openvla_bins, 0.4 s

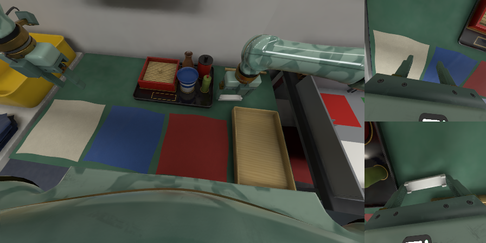R 204 -107 514, 0 35 94, 100 1 0, 99. L -350 -117 379, 2 36 93, 100 8 -5, 60. Base. Head 6 64. Camera 439, 0 -44 -90

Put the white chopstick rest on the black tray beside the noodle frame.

101 125 101 128 128 128 219 128 128 128 128 128 128 139 128 128 128 128 128
